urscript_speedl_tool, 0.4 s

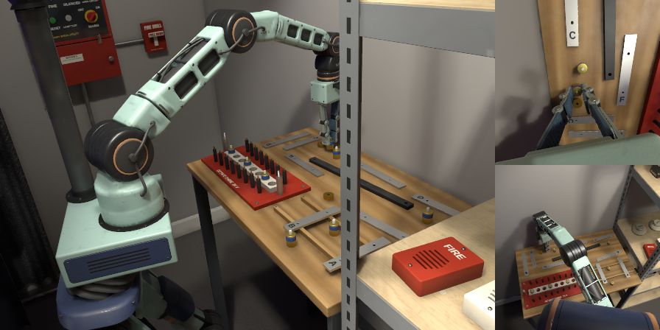R 199 527 1230, 0 100 0, -76 1 -65, 20. Base. Camera 577, -4 44 90, 99 10 0

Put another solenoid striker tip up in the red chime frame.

speedl(in_tool([-0.072, 0.099, -0.142, 0.00, 0.00, 0.00]), a=5)
rq_move(235)
set_base([0.000, 0.000, 0.000])
